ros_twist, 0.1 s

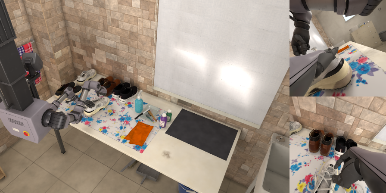R 678 -159 910, 1 30 -95, 91 -39 -11, 6, tips 15 31 124, 22 62 125, 5 44 74, -11 40 66, -27 38 59. L 550 -63 788, -13 -48 -87, -3 88 -48, 29, tips 56 -103 74, 30 -142 98, 5 -153 102, -20 -145 98, -45 -123 84. Base. Camera -801 -1124 2333, 73 25 -64, 35 -94 2

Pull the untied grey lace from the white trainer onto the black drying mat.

right_twist: {linear: {x: 0.001, y: -0.009, z: 0.003}, angular: {x: 0.00, y: 0.00, z: 0.00}}
right_gripper: {position: 0.003}
right_thumb: {thumb_x: 0.000, thumb_y: 0.000, thumb_z: 0.000}
right_index: {index_x: -0.001, index_y: -0.014, index_z: 0.001}
right_middle: {middle_x: 0.000, middle_y: 0.000, middle_z: 0.012}
right_ring: {ring_x: 0.000, ring_y: 0.000, ring_z: 0.000}
right_little: {little_x: 0.000, little_y: 0.000, little_z: 0.000}
left_twist: {linear: {x: 0.000, y: 0.000, z: 0.000}, angular: {x: 0.00, y: 0.00, z: 0.00}}
left_gripper: {position: 0.014}
left_thumb: {thumb_x: 0.000, thumb_y: 0.000, thumb_z: 0.000}
left_index: {index_x: 0.000, index_y: 0.000, index_z: 0.000}
left_middle: {middle_x: 0.000, middle_y: 0.000, middle_z: 0.000}
left_ring: {ring_x: 0.000, ring_y: 0.000, ring_z: 0.000}
left_little: {little_x: -0.001, little_y: -0.015, little_z: -0.012}
cmd_vel: {linear: {x: 0.000, y: 0.000}, angular: {z: 0.00}}
